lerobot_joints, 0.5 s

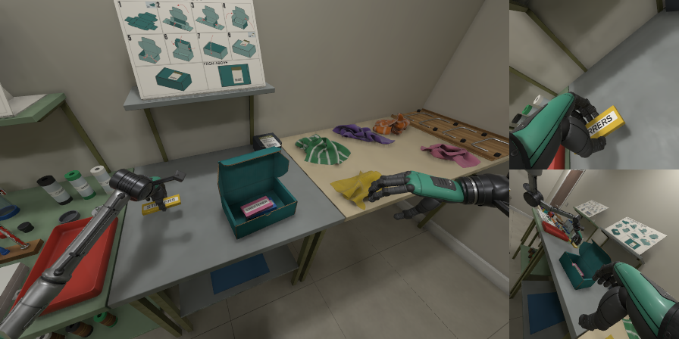R joints 22 82 -32 94 150 -62 -90, 429 -308 187, 16 46 -88, 26 84 48, 70, tips 15 4 124, 21 89 125, 4 89 125, -13 90 122, -27 92 108. L joints 9 37 -7 111 12 -79 43, 492 347 79, 5 3 -100, -89 -45 -6, 35, tips 15 -19 124, 21 -69 125, 4 -69 125, -13 -69 121, -28 -65 109. Torso joints 352. Base. Head 4 38. Camera 101 6 561, 77 6 -64, 7 -100 0
{"right_j1.pos": 22.4, "right_j2.pos": 82.0, "right_j3.pos": -32.0, "right_j4.pos": 94.2, "right_j5.pos": 149.8, "right_j6.pos": -61.5, "right_j7.pos": -90.0, "right_grip.pos": 73, "right_thumb_x.pos": 15.3, "right_thumb_y.pos": 4.3, "right_thumb_z.pos": 124.4, "right_index_x.pos": 20.7, "right_index_y.pos": 89.3, "right_index_z.pos": 125.1, "right_middle_x.pos": 3.7, "right_middle_y.pos": 89.1, "right_middle_z.pos": 125.3, "right_ring_x.pos": -12.6, "right_ring_y.pos": 90.1, "right_ring_z.pos": 122.0, "right_little_x.pos": -27.2, "right_little_y.pos": 92.0, "right_little_z.pos": 108.1, "left_j1.pos": 8.6, "left_j2.pos": 36.9, "left_j3.pos": -7.3, "left_j4.pos": 110.8, "left_j5.pos": 11.7, "left_j6.pos": -79.5, "left_j7.pos": 43.4, "left_grip.pos": 37, "left_thumb_x.pos": 15.3, "left_thumb_y.pos": -18.8, "left_thumb_z.pos": 124.5, "left_index_x.pos": 21.4, "left_index_y.pos": -68.8, "left_index_z.pos": 125.3, "left_middle_x.pos": 4.1, "left_middle_y.pos": -69.0, "left_middle_z.pos": 125.5, "left_ring_x.pos": -12.8, "left_ring_y.pos": -68.9, "left_ring_z.pos": 121.4, "left_little_x.pos": -27.8, "left_little_y.pos": -64.9, "left_little_z.pos": 109.2, "t1.pos": 352.3, "forward.pos": 0.0, "left.pos": 0.0, "turn_left.pos": 0.0, "pan.pos": 4.1, "tilt.pos": 37.6}

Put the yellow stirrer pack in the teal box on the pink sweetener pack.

{"right_j1.pos": 22.4, "right_j2.pos": 82.0, "right_j3.pos": -32.0, "right_j4.pos": 94.2, "right_j5.pos": 149.8, "right_j6.pos": -61.5, "right_j7.pos": -89.9, "right_grip.pos": 73, "right_thumb_x.pos": 15.4, "right_thumb_y.pos": 3.8, "right_thumb_z.pos": 124.3, "right_index_x.pos": 20.7, "right_index_y.pos": 89.5, "right_index_z.pos": 125.1, "right_middle_x.pos": 3.7, "right_middle_y.pos": 89.3, "right_middle_z.pos": 125.3, "right_ring_x.pos": -12.6, "right_ring_y.pos": 90.0, "right_ring_z.pos": 122.0, "right_little_x.pos": -27.3, "right_little_y.pos": 92.0, "right_little_z.pos": 108.1, "left_j1.pos": 3.6, "left_j2.pos": 29.8, "left_j3.pos": -22.6, "left_j4.pos": 129.5, "left_j5.pos": -13.8, "left_j6.pos": -90.9, "left_j7.pos": 57.4, "left_grip.pos": 21, "left_thumb_x.pos": 15.9, "left_thumb_y.pos": -31.2, "left_thumb_z.pos": 122.4, "left_index_x.pos": 21.1, "left_index_y.pos": -62.6, "left_index_z.pos": 124.5, "left_middle_x.pos": 4.6, "left_middle_y.pos": -64.8, "left_middle_z.pos": 124.4, "left_ring_x.pos": -12.7, "left_ring_y.pos": -67.1, "left_ring_z.pos": 120.9, "left_little_x.pos": -27.7, "left_little_y.pos": -64.9, "left_little_z.pos": 109.2, "t1.pos": 351.8, "forward.pos": 0.1, "left.pos": -0.1, "turn_left.pos": 0.0, "pan.pos": 4.1, "tilt.pos": 37.6}
